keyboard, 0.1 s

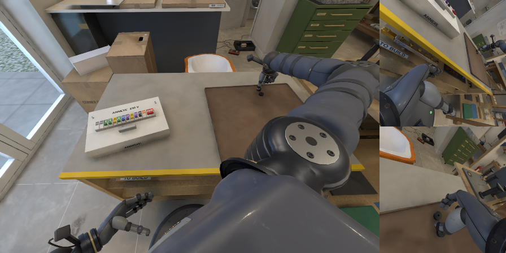R 410 504 683, 0 100 0, 62 0 78, 39, tips 15 20 125, 23 74 125, 6 74 125, -10 40 66, -21 39 60. L -133 521 55, 98 18 9, 16 -42 -89, 96, tips 15 12 123, 21 -106 124, 4 -106 125, -13 -107 122, -28 -104 102. Base. Head -43 53. Camera 544, 0 80 61, 100 0 0

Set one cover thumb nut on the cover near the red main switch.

R> f5
